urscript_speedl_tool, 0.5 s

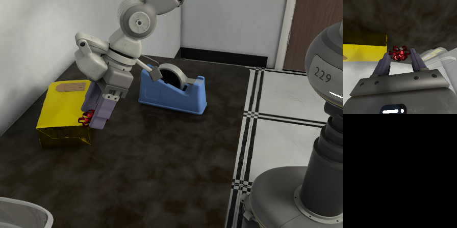R -167 464 637, -44 87 -22, 44 0 -90, 54. Camera 576, 0 59 81, 100 0 0

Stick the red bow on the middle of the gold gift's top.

speedl(in_tool([-0.020, -0.205, 0.046, 0.16, -0.01, 0.28]), a=5)
rq_move(110)
